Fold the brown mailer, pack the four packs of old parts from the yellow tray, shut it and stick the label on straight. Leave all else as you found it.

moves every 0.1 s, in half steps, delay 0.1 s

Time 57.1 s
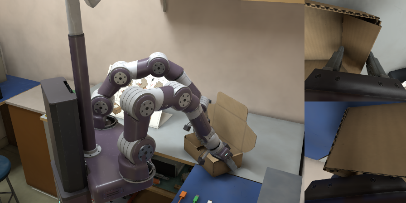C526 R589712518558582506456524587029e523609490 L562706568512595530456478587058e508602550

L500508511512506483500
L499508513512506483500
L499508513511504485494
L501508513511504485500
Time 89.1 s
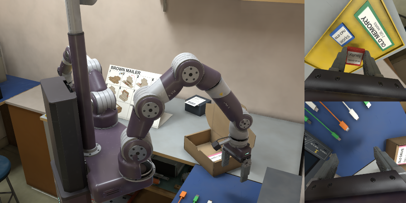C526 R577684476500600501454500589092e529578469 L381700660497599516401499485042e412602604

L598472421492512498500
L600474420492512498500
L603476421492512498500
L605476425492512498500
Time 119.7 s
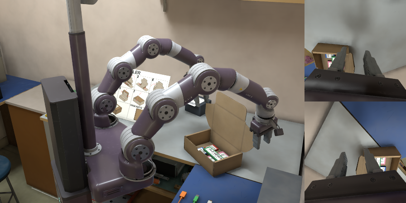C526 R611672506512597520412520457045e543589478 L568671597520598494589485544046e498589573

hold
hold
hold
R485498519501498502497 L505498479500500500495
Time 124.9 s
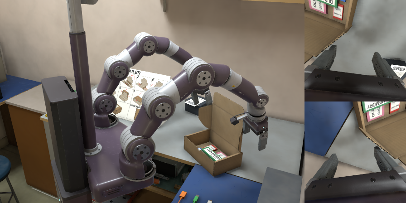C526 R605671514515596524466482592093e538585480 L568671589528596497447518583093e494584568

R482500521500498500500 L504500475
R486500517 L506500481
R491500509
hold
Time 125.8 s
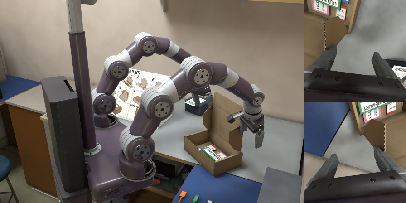C526 R603671515516596524465483592092e536584481 L568671587529596498447517583092e494584567

R447516481496496509500 L454516470495504507500
R438522479493496513500 L446522463494504510500
R438526479494496515500 L446526464495504512500
R441532480494496515500 L447530465494504515500
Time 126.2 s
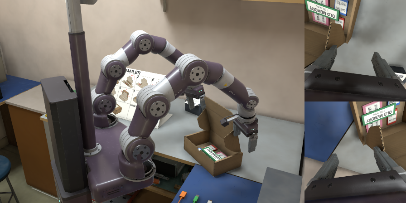C526 R592675510510597522465482592092e532581479 L558674581524597495448518583092e490581565

R444536481493496513500 L448534467494504515500
R447540481492496511500 L451538470495504512500
R450544484492496511500 L455544472495502512500
R454550486492496511500 L460548476495502512500
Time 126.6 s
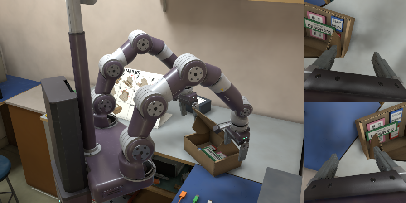C526 R582683505502598519465483592092e531581478 L548682576516598490447517583092e489581564

R458554489493498513500 L465552478495504512500
R463558491492498514500 L471556480493504513500
R469556494492496511500 L476554481495502512500
R480538497 L487534489498502508500
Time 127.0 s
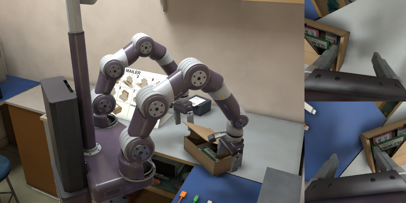C526 R576693502494599516465483592092e535585478 L542692573509599486447516583092e492584566

R489514501496498502500 L493514492
L497502495
hold
hold
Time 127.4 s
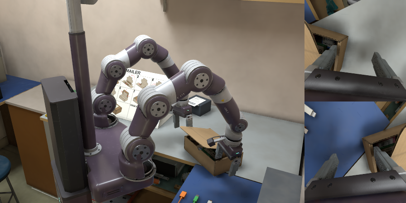C526 R575696502492599514465484592092e536587479 L541695573506599485447516584092e494586566

R510488492 L496482509
R525476484499494498492 L494462522503502501496
R529478486502482495500 L498440522505502497500
R525486496502472492489 L507424512510502492494
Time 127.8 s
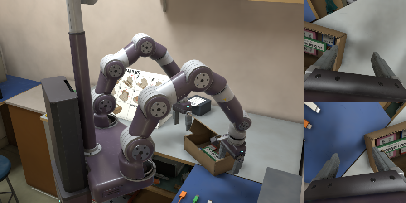C526 R579693500493599514461484591084e537586478 L540690575506599486448515584088e492584567

R523490501504468491500 L515414506511504492500
R525492504506468490491 L517408502512504493494
R529492507506468490500 L517406502512504493500
R530492509506466490491 L519408501511504492494
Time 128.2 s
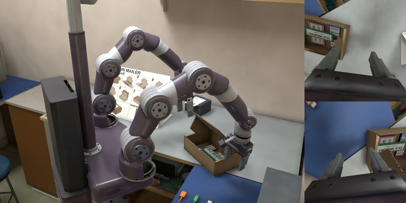C526 R585691500495598517440484578066e538587477 L544671577512599494451511586076e483576562

R530492509505466488500 L520414496511504492500
R529492507505468488491 L523422488511504492495
R529492507508468489500 L528446464510502492500
R530492509508468489491 L536472441510500492495
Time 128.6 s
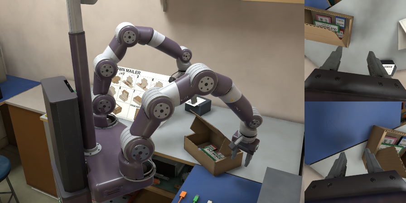C526 R591690502498598520421486560048e541589477 L549653574519598502454507588065e476571558

R530494509506468490500 L541492425510500492500
R530492509506468490491 L543498420510500492495
R527492508506468490500 L544500417507500492500
R527490508506468490490 L543502415507502492495
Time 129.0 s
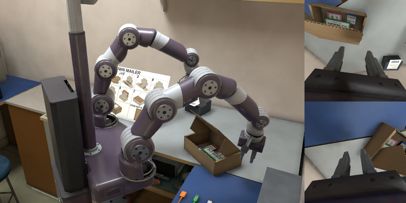C526 R598688504500597525408490538030e544592477 L558652558524597510454502589055e478571551

R528492510506468490500 L543502415509502491500
R527492512506468490496 L538506420508500493500
R513494532509466491500 L506518440
R497496554510466492495 L472532465498500501500
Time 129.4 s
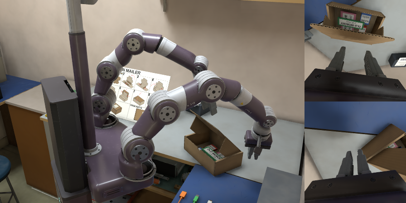C526 R605687508499595530401496510016e548596477 L565654539528595516454499589050e485575542

R485496565510466492500 L454538479495500503500
R485498568510466492500 L454542482496502505500
R487498564511466492500 L460544481497502506500
R489498563513466491495 L463548482497500506500
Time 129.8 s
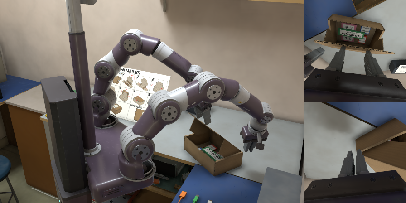C526 R602687522496593536401502484011e548598483 L557663535525596513454500589050e483575541

R489500563512466489500 L465550482497500506500
R487500564511466487495 L467552486497500506500
R479500566510474490500 L471554489497500506500
R470504566507482496500 L474556489496500505500
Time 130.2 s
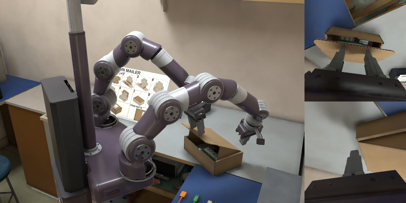C526 R599687536493590543409512461000e548601488 L550675532521597511454499589050e485577539

R463508566500490504500 L479558491496500505500
R455512568498498508500 L482558492497500506500
R452514567 L483558493497500506500
R457512562 L486554496497500504500
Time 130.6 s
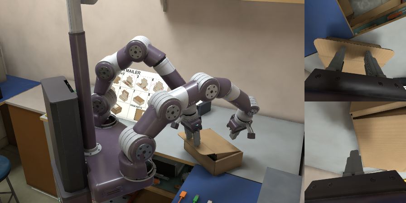C526 R591690551488590542410508457000e546604497 L547688530517598509454500589050e490582537

R471504539500500500500 L492534498
R489500513
L497500499
R499498498
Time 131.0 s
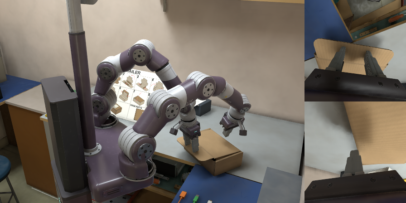C526 R587691556488590541410508457000e544604499 L546692530516598509454500589050e492584537

hold
hold
R497496499 L497498499
R496496500 L496496500
hold
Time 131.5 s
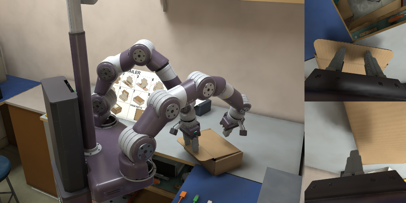C526 R587691556488590542410508457000e544604499 L546692529516598508454500589050e492584537

hold
hold
R500508500 L497506499499500503500
R500520500 L496510497
R500526500 L494512497
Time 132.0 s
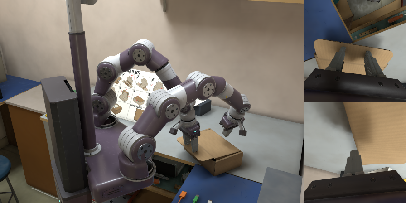C526 R587692556488590542410508457000e544604499 L546692529515598508454500589050e492584537

R499524498 L494514497
R499514498 L494524497
R499512498 L495534498500502500500
L495540498
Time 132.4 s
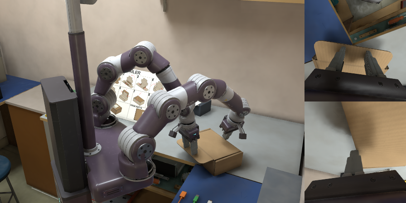C526 R587695556489590542410508457000e546607500 L545696529515599508454500589050e494586536

L492544498
L485546494498500505500
L483542493497500506500
L482538492495500507500
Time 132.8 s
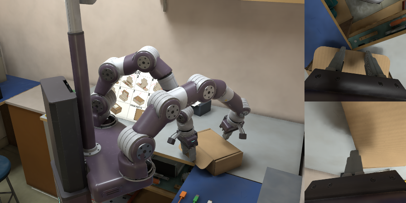C526 R587695556488590542410508457000e546607500 L543705528514599507454500589050e498592534

L482534492496500509500
L494506497498500501500
L505472502502500492500
L513458507504500491500
